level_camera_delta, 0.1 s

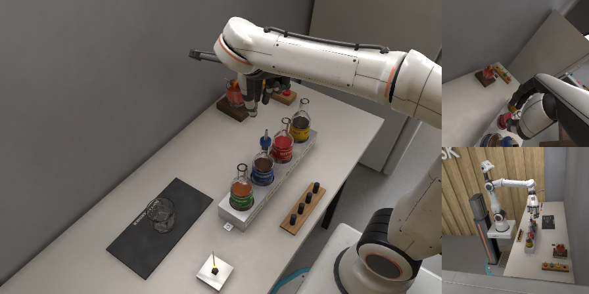R 77 623 709, 4 100 0, 43 -2 90, 34, tips 21 39 177, 33 94 178, 9 94 178, -14 57 92, -30 56 84. Base. Camera 916, -2 74 67, 100 3 0

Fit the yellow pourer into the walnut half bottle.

R497516554501500501500t500500500i500500500m500500500r500500501l500500500
